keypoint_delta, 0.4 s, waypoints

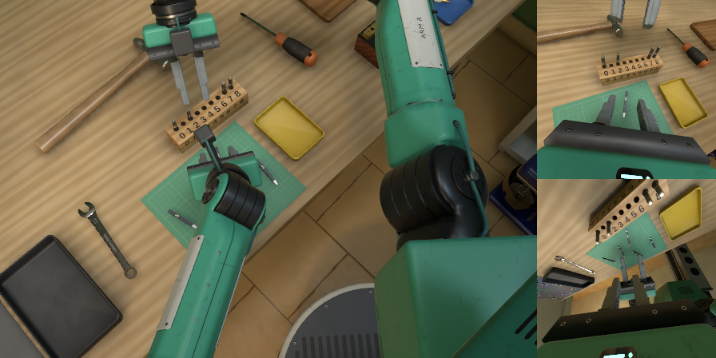R -117 761 456, 16 76 -63, 97 0 25, 23. L -84 859 386, -19 71 67, 96 0 27, 40. Camera 930, 1 93 37, 100 -1 0

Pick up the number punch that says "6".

R483485538509459462517460467 L504529505498499500498500499
